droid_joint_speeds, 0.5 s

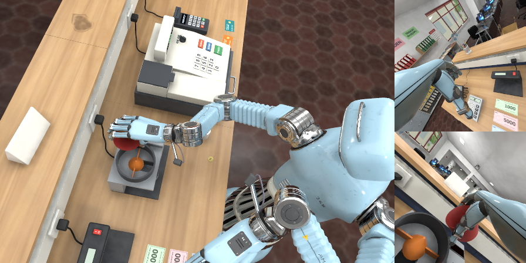R joints 4 48 14 124 2 -85 46, 471 -502 256, 17 -26 -95, 71 -64 30, 93, tips 16 32 128, 25 142 127, 6 142 127, -11 142 123, -27 136 106. L joints 109 37 -56 96 65 -103 76, 522 -54 508, 0 0 -100, -100 0 0, 108, tips 16 -23 126, 25 -155 127, 7 -155 127, -11 -156 122, -28 -156 103. Torso joints 488. Camera 665 -100 1256, -38 -26 -89, -80 58 16

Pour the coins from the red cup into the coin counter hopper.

[0.17, 0.09, -0.53, -0.09, -0.48, -0.20, -0.19, 0.28, 0.000, 0.000, 0.000, 0.000, 0.000, 0.000, 0.000, 0.000, 0.000, 0.000, 0.000, 0.000, 0.000, 0.000, 0.000, 0.00, 0.00, 0.00, 0.00, 0.00, 0.00, 0.00, 0.00, 0.000, 0.000, 0.000, 0.000, 0.000, 0.000, 0.000, 0.000, 0.000, 0.000, 0.000, 0.000, 0.000, 0.000, 0.000, 0.000]
